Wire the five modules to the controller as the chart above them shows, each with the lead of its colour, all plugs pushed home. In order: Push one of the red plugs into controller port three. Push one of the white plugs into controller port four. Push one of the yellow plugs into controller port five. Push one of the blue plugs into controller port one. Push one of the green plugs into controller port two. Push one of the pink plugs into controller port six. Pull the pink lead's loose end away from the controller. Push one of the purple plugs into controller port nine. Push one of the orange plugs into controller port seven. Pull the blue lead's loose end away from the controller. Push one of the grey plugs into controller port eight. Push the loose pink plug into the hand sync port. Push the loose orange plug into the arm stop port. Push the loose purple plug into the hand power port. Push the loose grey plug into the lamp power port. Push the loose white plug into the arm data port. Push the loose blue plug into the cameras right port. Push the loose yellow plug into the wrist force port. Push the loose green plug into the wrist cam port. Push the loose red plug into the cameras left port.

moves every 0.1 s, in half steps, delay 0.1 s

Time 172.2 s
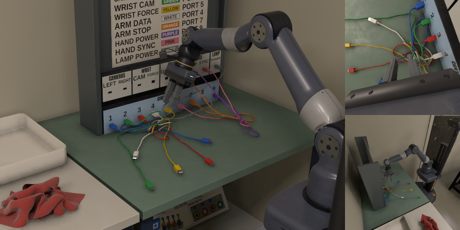C524 R499669657465590473438500579026e570591610

R445528415497444501500
R447528416499446502500
R447528416499446502500
R448532418497446501500
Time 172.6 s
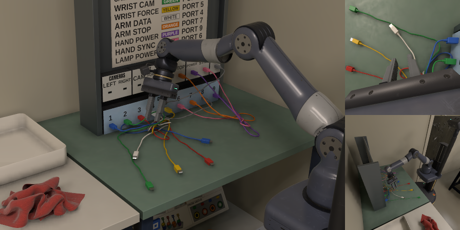C524 R486676638479589460411500546026e558599607

R452536424497446501500
R473536444498460499500
R492532468500476500500
R502516488
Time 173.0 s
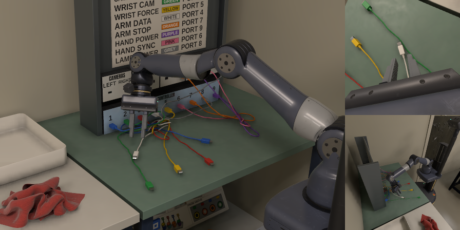C524 R476684622496589454401501510026e547611603

R503504497499498502500
hold
hold
R502506494503504499500
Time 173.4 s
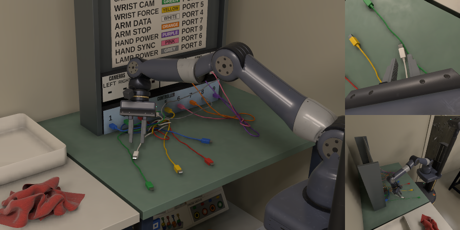C524 R476686621497589454400500506026e546612602

R502514488504506499500
R501522485504504499500
R503526486
R502524488
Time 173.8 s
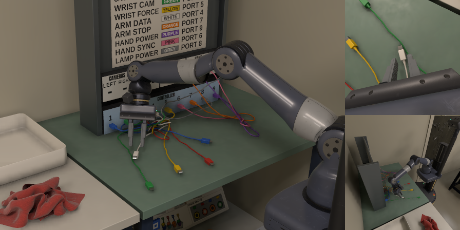C524 R476690619496590456400500509026e546610601

R501516490
R502508494
hold
hold
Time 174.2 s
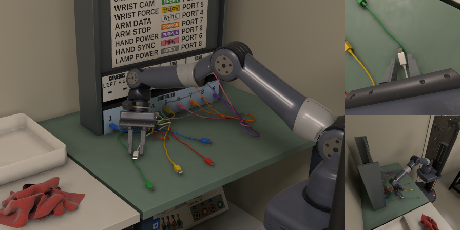C524 R476694617496590456400500509026e545611600

R502498501500500500474
hold
hold
hold
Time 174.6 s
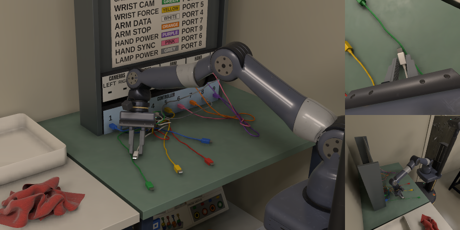C524 R476694617497590456400501509015e545611600

R503496499
R502492501
R501484503
R502470505
